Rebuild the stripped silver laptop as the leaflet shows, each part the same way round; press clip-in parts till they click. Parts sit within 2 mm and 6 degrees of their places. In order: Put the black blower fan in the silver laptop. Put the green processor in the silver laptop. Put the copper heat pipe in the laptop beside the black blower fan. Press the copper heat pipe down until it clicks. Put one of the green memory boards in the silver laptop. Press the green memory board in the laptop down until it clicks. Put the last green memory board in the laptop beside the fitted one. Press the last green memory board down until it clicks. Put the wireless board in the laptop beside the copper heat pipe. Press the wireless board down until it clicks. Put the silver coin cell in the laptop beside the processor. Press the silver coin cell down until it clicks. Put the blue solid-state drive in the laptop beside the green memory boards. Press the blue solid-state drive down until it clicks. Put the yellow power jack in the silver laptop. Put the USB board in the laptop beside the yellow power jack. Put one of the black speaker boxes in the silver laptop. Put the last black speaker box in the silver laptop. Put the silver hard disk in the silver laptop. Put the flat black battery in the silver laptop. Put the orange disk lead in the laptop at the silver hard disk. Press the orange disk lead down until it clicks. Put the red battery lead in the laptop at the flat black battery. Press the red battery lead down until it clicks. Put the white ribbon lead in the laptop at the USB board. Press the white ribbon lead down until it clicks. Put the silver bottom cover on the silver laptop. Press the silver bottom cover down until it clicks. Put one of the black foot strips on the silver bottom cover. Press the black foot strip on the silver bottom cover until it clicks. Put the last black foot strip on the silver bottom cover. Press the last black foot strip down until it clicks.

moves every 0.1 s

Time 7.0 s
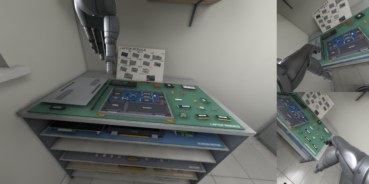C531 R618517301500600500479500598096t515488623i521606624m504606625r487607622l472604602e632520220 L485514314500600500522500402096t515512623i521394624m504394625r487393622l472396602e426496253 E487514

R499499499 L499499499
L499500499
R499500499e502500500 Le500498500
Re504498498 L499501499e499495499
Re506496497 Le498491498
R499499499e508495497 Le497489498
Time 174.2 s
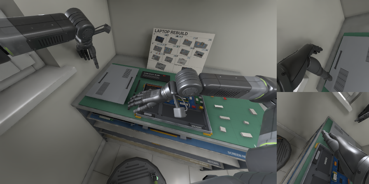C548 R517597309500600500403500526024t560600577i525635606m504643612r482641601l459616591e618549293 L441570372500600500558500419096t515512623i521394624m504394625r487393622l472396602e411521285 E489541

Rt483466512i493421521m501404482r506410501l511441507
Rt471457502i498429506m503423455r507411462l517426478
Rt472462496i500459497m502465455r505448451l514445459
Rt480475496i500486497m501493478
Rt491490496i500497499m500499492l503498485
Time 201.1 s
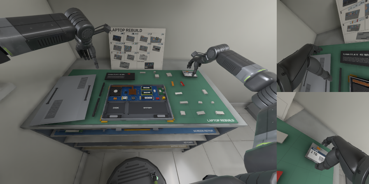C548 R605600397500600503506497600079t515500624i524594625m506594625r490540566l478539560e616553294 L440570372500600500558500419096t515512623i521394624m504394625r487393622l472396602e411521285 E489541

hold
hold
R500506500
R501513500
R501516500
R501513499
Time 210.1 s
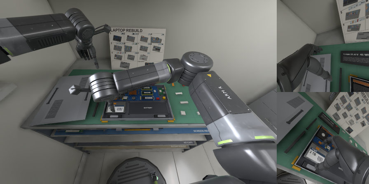C548 R475597320501600492498508600079t515499624i524594625m506594625r490541562l479539558e551545320 L441570372500600500558500419096t515512623i521394624m504394625r487393622l472396602e411521285 E489541

Rr500500502l500500502
Rr500500502
R501498503t500496500i500504500m500504500r500500502 L498498495500503500500
R501496509r500500502 L494496489500508500500
R500495519501500500500r500500502 L485496479500517500500
R499496530502500500500e506496500 L476498468500526500500
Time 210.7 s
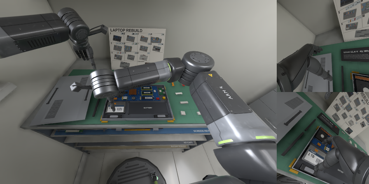C548 R475596324501600493498507600087t515496624i524598625m506597625r490541565l479539559e552545320 L438569368500600500549500413096t515512623i521394624m504394625r487393622l472396602e404521281 E489541

R498498541e506497500 L469500459500533500500
R498499549503500501500e505498500 L467501456500535500500
R499499553503500501500 L471501461500531500500
R500499554503500501500 L479501471500524500500
R500499555503500500500 L489500482499515500500
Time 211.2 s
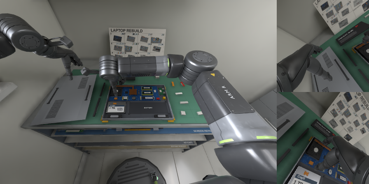C548 R474596348500600496498504600087t515495624i524598625m506598625r490541566l479539559e555545321 L424570351500600501499501400096t515512623i521394624m504394625r487393622l472396602e381528259 E489541

R500500555503500500500 L496500492499507500500
R499500555503500501500e487504500
R499500554503500501500e485503499
R499500552504499501500e481503499
R499501547
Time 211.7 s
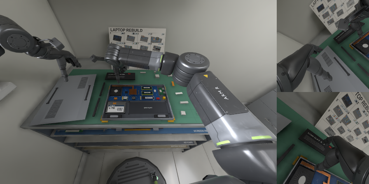C548 R474596376500600500498500600087t515495624i524598625m506598625r490541566l479539559e548546320 L422570348500600500493500400096t515512623i521394624m504394625r487393622l472396602e379529257 E489541

R499505537503500501500
R499509524
R500509512
hold
hold
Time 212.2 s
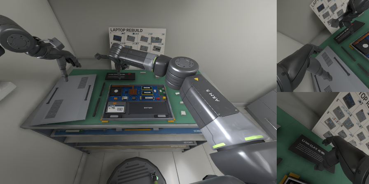C548 R474600387500600502498498600087t515495624i524598625m506598625r490541566l479539559e542549319 L422570348500600500493500400096t515512623i521394624m504394625r487393622l472396602e379529257 E489541

hold
hold
R500506500
R499513500501501500500
R499517500
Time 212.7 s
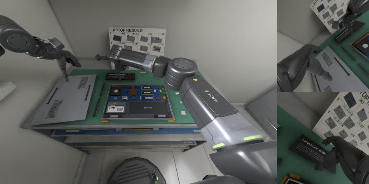C548 R473602388500600503498497600087t515495624i524598625m506598625r490541566l479539559e542551319 L422570348500600500493500400096t515512623i521394624m504394625r487393622l472396602e379529257 E489541

R500513499
R502507499
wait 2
R501499499
hold
Rt500505500i500495500m500495500
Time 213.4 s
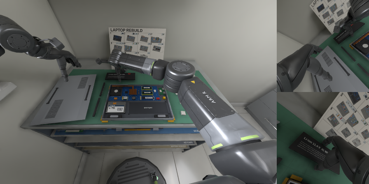C548 R473606388500600503499497600087t515495624i524598625m506598625r490541566l479539559e541553319 L422570348500600500493500400096t515512623i521394624m504394625r487393622l472396602e379529257 E489541

hold
Rt500505500i500495500m500495500
Rt500504500i500495500m500495500
Rt500505500i500495500m500495500
Rt500501500i500499500m500499500
Rt500509501i500497501m500497500r500500499
Rt500517501i499493501m500494500r500500497l501501498
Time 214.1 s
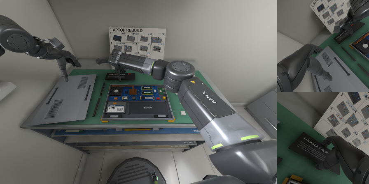C548 R473606388500600503499497600076t515500624i524591625m506591625r490541566l479539559e541553319 L422570348500600500493500400096t515512623i521394624m504394625r487393622l472396602e379529257 E489541

Rt501523500i499490501m500490500
Ri499489500m500490499r500500497l501500497
Rt501520499r500500497l500500497
hold
Rr500500497l500500498
Rl500501498
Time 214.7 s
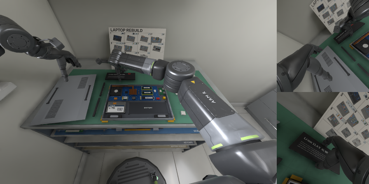C548 R473606388500600503499497600073t515503625i524590626m506591625r491541560l479539554e541553319 L422570348500600500493500400096t515512623i521394624m504394625r487393622l472396602e379529257 E489541

Rr500500497l500501498
R501497499
R502491499r499501498l500501498
R504483496
R511477485
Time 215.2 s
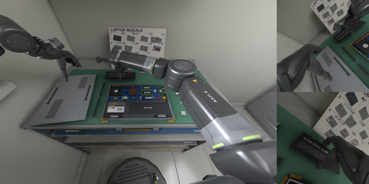C548 R474603387500600503499497600073t515503625i524590626m506591625r490541557l478541552e542552319 L422570348500600500493500400096t515512623i521394624m504394625r487393622l472396602e379529257 E489541

R520477471r500501499l500501499e533483505
R530483459e546485504
R535491452e548490502
R537497449e548495499
R537498448e545497496
